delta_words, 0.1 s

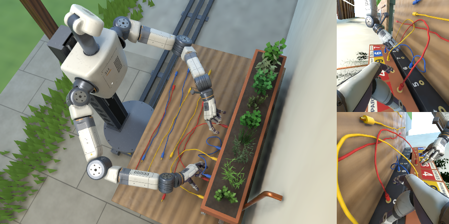R 22 1364 270, 67 70 -27, 37 0 93, 96, tips 15 -13 123, 23 106 124, 6 106 125, -10 40 66, -21 39 59. L 130 1258 525, 68 67 -31, 41 0 91, 96, tips 15 12 123, 24 -105 124, 6 -106 125, -10 -41 67, -21 -39 60. Base. Camera 1422, -9 90 42, 99 10 0

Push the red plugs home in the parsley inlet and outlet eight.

R left 1 away 1 tipnear 1 tipright 1 close 8t500512502i500485502m500489500r500501499l500500500 L tipright 1 close 8t500487501i500511501m500511500r500500499l500500500 B500500500
